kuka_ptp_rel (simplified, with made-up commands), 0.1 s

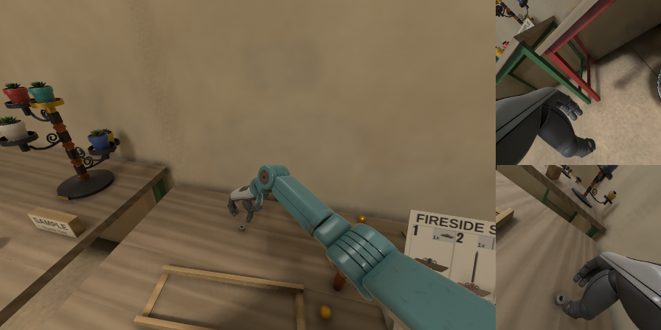R joints 76 9 -31 44 47 -62 -28, 744 -138 689, 0 0 -100, 78 63 0, 40, tips 15 19 124, 21 74 125, 4 74 125. L joints -46 2 37 99 96 -36 -87, 95 420 483, 0 0 -100, -100 0 0, 49, tips 15 -15 124, 21 -79 126, 4 -79 125. Torso joints 127. Base. Head -15 31. Camera 242 -24 1199, 83 -23 -51, -26 -96 0

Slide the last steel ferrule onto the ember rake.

R: PTP_REL {A1 0.02, A2 -0.03, A3 0.00, A4 -0.06, A5 -0.01, A6 0.02, A7 -0.01}
R: GRIP(39.8)
